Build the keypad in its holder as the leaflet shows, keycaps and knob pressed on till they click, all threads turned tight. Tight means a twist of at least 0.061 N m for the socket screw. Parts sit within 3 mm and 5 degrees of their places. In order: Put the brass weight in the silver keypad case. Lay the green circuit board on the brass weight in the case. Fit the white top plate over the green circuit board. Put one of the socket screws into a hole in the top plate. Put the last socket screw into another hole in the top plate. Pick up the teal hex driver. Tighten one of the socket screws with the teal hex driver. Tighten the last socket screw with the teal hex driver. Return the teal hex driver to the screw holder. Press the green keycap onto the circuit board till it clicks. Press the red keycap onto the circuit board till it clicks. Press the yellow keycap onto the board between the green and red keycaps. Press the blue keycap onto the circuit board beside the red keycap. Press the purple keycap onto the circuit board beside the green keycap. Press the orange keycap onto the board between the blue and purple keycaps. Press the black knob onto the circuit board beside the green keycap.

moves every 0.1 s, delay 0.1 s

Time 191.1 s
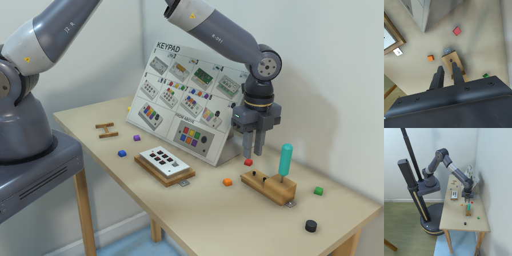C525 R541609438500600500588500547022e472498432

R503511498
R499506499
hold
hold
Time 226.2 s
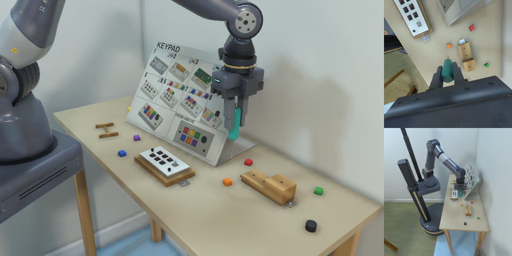C525 R523583429500600499578500563024e452479427

R445502513501466500500
R447506512501467500500
R453511511501470501500
R464518509500477501500
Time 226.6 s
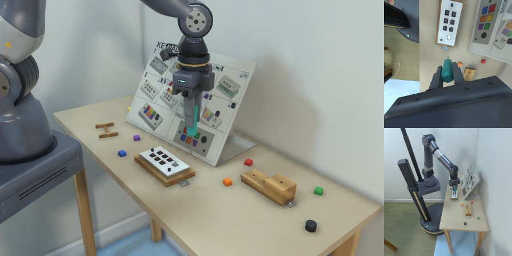C525 R499585436501600500537500593024e436471429

R475524506500484500500
R487521502501492500500
R495515500
R498508499500500500500
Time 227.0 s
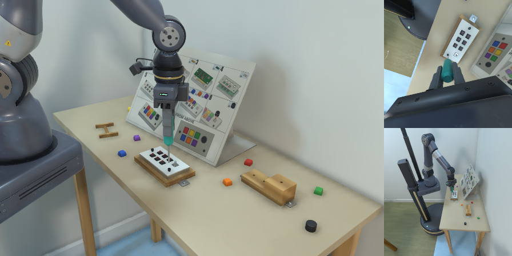C525 R488594439500600500512500599024e434470430

hold
hold
hold
R500500499
hold
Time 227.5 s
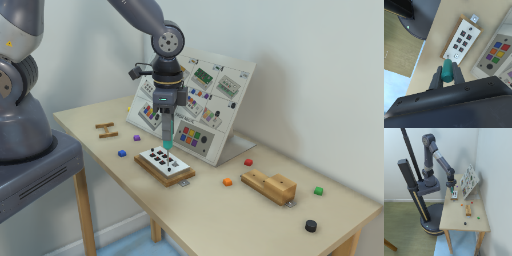C525 R488596439500600500512500599024e436471431

R500500499
R501501499
hold
hold
hold
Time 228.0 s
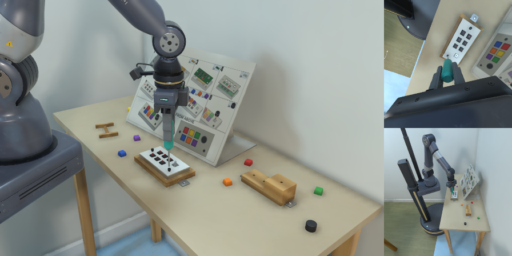C525 R488596439500600500512500599024e436471431

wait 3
R500501498
R500502498
R500503498
R499503499
R499503499500501500500
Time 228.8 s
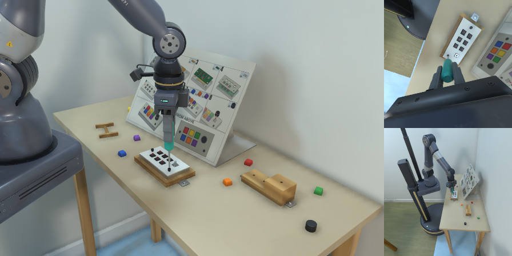C525 R488597438500600500512500599024e437471431

R499503499500504500500
R500503499500514500500
R500503499500526500500
R499502499500540500500
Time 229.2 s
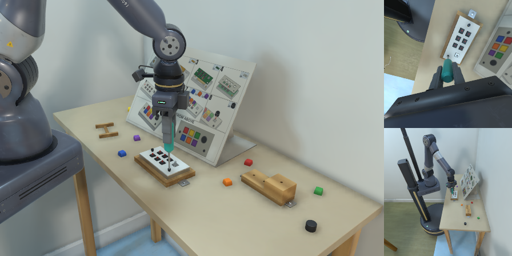C525 R488597438500600500526500596024e438471431

R499502499500551500500
R499502499500556500500
R499502499499558500500
R499501499499558500500
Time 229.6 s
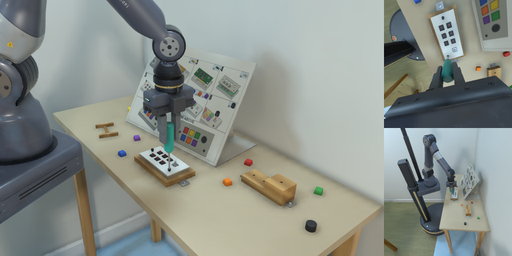C525 R488598438500600500585500552024e438472431

R499501499500558500500
R499501499500557500500
R499501499499558500500
R499501499499558500500
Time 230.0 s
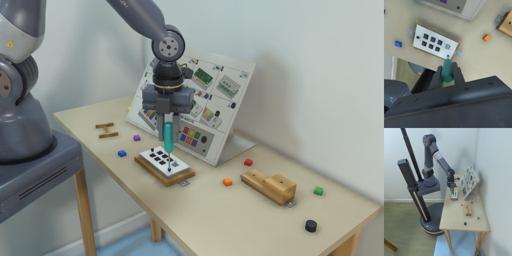C525 R488598438500600500595500468024e438472431

R499501499500558500500
R499501499500558500500
R499501499499557500500
R499501499499557501500
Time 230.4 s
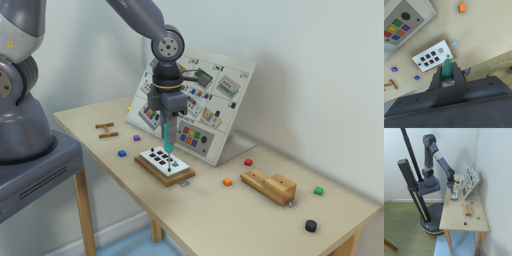C525 R488598439501600500537500407024e438471431

R500501499500557501500
R500501499500557500500
R499501499499558500500
R500501499499558500500
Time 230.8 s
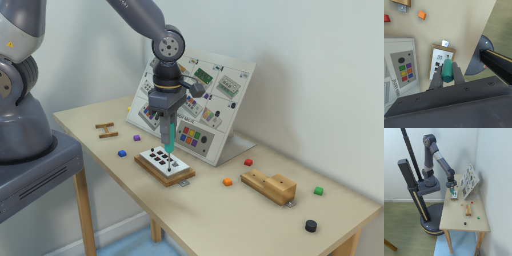C525 R488598439500600500453500411024e438472431

R500501499500558500500
R500501499500558500500
R500501499499557500500
R500501499499558500500
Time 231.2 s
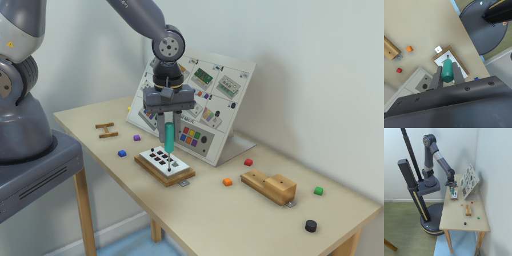C525 R488598439500600500402500478024e438472431

R500501499500558500500
R500501499500558500500
R500501499500556500500
R499501499500545500500
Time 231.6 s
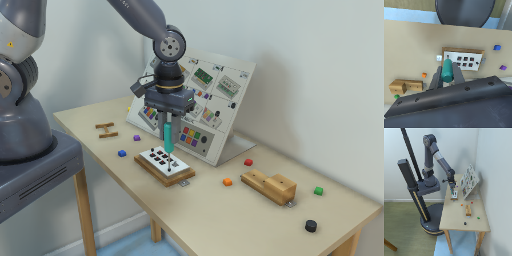C525 R488598439500600500420500560024e438472431

R499501499500532500500
R499500499
R499498499500499500500
R499496499500486500500
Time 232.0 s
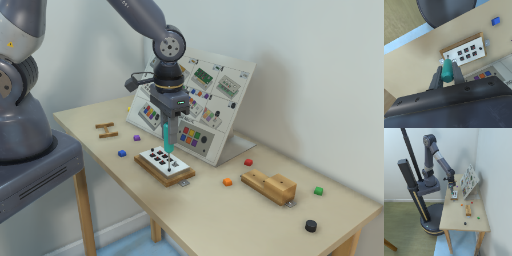C525 R488598438500600500448500585024e438472431

R500496499500475500500
R500498500501462500500
R499500500501451500500
R499501499501446500500
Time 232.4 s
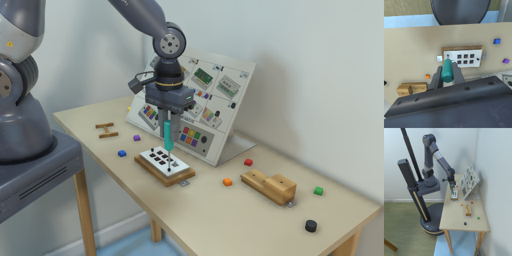C525 R488596439500600500416500554024e437471431

R499501499500445500500
R499500499500446500500
R499500499501446500500
R499500499501446500500
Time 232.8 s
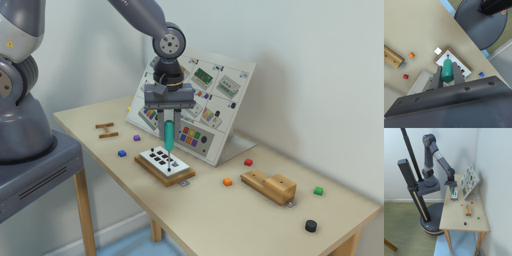C525 R488597439500600500403500475024e437471431

R499500499501445500500
R499500499500444500500
R499500498500445500500
R499501499501445500500
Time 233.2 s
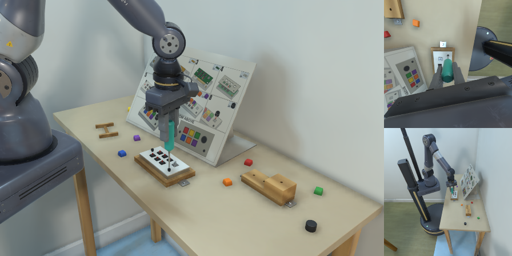C525 R488596439500600500453500412024e437471431

R499501499501446500500
R499500498500446500500
R499500498500445500500
R500500499501445500500
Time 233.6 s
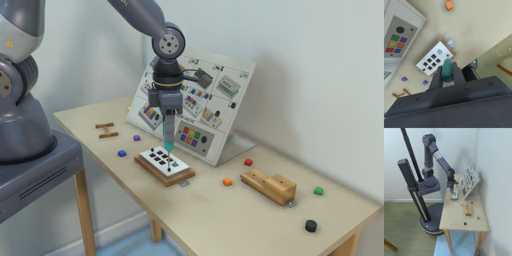C525 R488596438500600500532500405024e437471431

R500500499501445500500
R500500499501445500500
R500501499500445500500
R500501499500445499500
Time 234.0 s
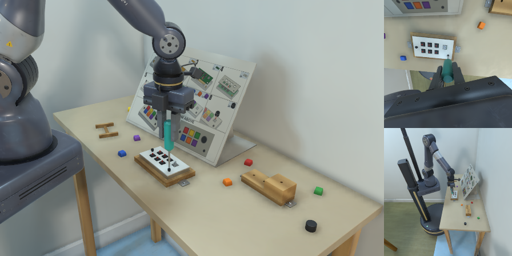C525 R488596438500600500592500460024e437471430

R499500499501445499500
R499500499501445500500
R500500499500446500500
R501500499500445500500
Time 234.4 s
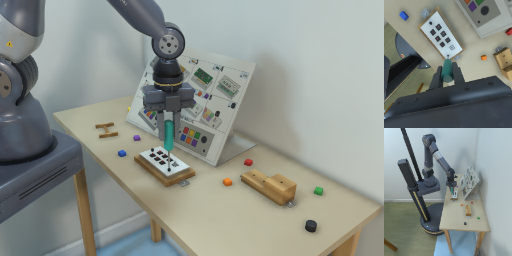C525 R488597438500600500592500540024e437471430

R500500499501447500500
R499501499501457500500
R499501499500469500500
R500500499500483500500
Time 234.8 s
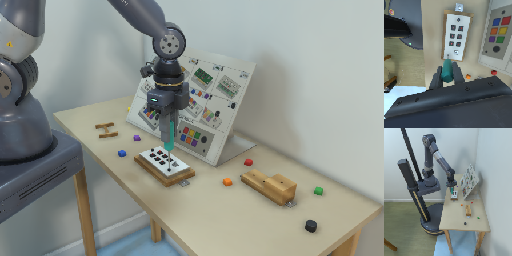C525 R488597438500600500544500590024e437471430

hold
R499500499
R499501499500500500500
hold
hold
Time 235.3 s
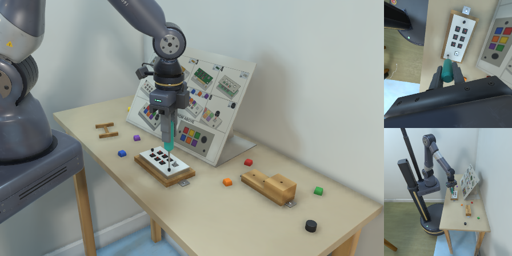C525 R488597438500600500535500594024e437471431

R499502499500501500500
R499503499500502500500
R499504499500504500500
R500503499500513500500
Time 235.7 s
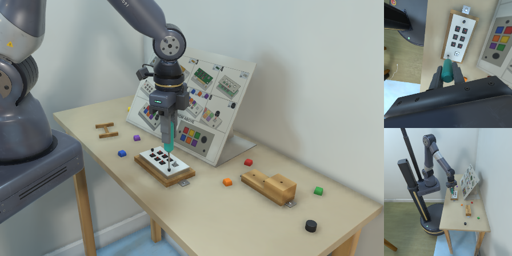C525 R488597438500600500537500593024e438471431

R499502499500524500500
R499501499500538499500
R499501499500550499500
R500501499500555500500
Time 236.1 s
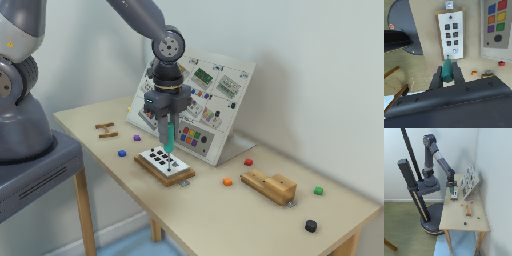C525 R488598438501600500574500568024e438472431

R500501499500555500500
R499501499500555500500
R499501499500555500500
R499501499499555500500
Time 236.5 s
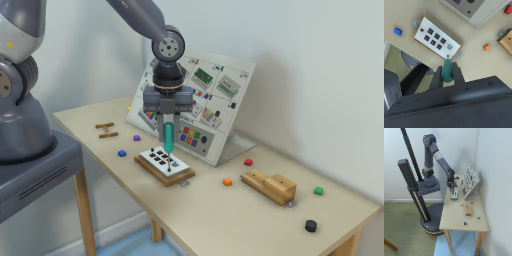C525 R488598438500600500600500492024e438472431

R499501499499556500500
R499501499500556500500
R499502499500556500500
R500502499499555500500
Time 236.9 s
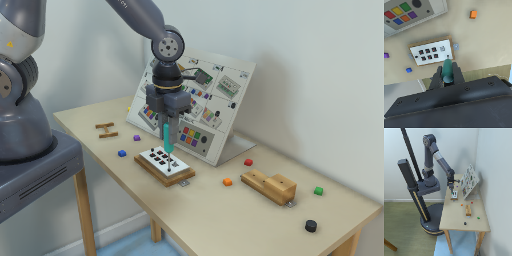C525 R488598438500600500560500420024e438472431

R500502499499555500500
R500502499500556500500
R499502499500556500500
R499502499499556500500
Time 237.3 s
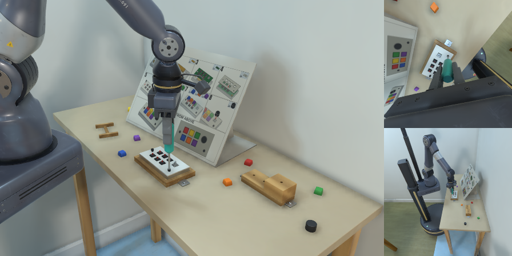C525 R488598438500600500481500402024e438472431

R500502500499555500500
R500502499500555500500
R500502499500555500500
R500502499500556500500
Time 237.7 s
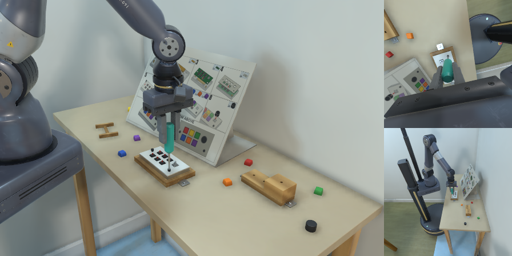C525 R488598439500600500415500448024e438472431

R500502499500555500500
R499502499500555500500
R499502499499556500500
R500502499499555500500
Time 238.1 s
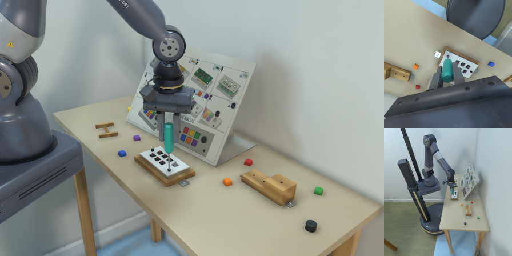C525 R488598439500600500404500528024e438472431

R500502499500553500500
R499502499500544500500
R499502499500531500500
R499500499
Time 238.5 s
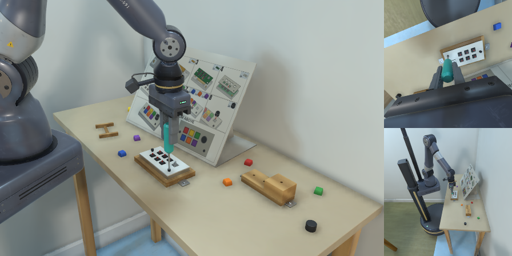C525 R488598439500600500445500584024e438472431

R499499499500499500500
R499497499500486500500
R499496499501475500500
R500498500501462500500
